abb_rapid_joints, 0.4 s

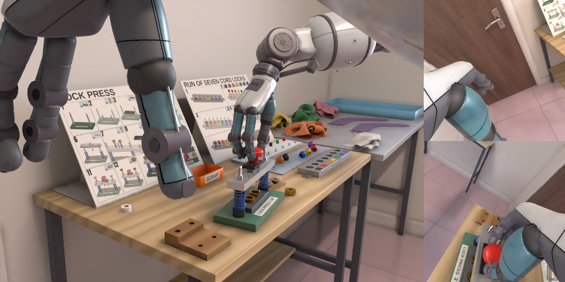R joints 155 55 -118 104 128 -54 -42, 712 -184 154, -1 -2 -100, 22 98 -2, 35, tips 21 31 153, 33 86 155, 9 86 154. L joints 132 85 -62 123 86 -88 37, 598 428 307, 0 0 -100, -100 0 0, 119, tips 22 14 152, 30 -130 154, 6 -130 154. Torso joints 268. Base. Camera 396 625 387, 45 -86 -24, -88 -47 2
T_ROB_R: MoveAbsJ [155.4,54.6,-117.8,104.5,128.3,-53.6,-41.6], vmax, fine, tool0;
T_ROB_R: g_MoveTo 34.6;
T_ROB_R: Set_thumb [21.3,30.9,153.3];
T_ROB_R: Set_index [33.3,85.8,154.6];
T_ROB_R: Set_middle [8.9,85.9,154.3];
T_ROB_L: MoveAbsJ [131.9,85.2,-62.5,122.5,85.6,-87.9,36.9], vmax, fine, tool0;
T_ROB_L: g_MoveTo 119.0;
T_ROB_L: Set_thumb [21.5,13.6,151.9];
T_ROB_L: Set_index [29.9,-129.6,153.6];
T_ROB_L: Set_middle [5.8,-130.2,154.5];
Set_torso [268.4];
Set_base [0.0,0.0,0.0];

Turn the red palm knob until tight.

T_ROB_R: MoveAbsJ [166.4,55.4,-129.4,115.2,103.3,-40.3,6.7], vmax, fine, tool0;
T_ROB_R: g_MoveTo 20.1;
T_ROB_R: Set_thumb [23.1,47.5,149.7];
T_ROB_R: Set_index [32.3,78.6,153.2];
T_ROB_R: Set_middle [8.7,77.9,151.9];
T_ROB_L: MoveAbsJ [131.9,85.0,-62.4,122.5,85.6,-88.0,36.9], vmax, fine, tool0;
Set_base [0.0,-0.1,0.0];
